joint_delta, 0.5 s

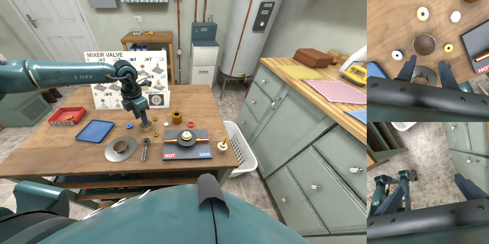R joints 27 103 -7 114 -70 104 -158, 311 -439 256, 0 0 -100, 0 -100 0, 110. L joints 103 53 -111 102 -84 79 14, 462 262 88, -1 0 -100, -54 -84 0, 48. Torso joints 340. Base. Head 10 46. Camera 109 14 469, 69 12 -72, 17 -99 0

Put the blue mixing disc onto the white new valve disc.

R501500498500499500500500 L448565490405478467347500 B500500500
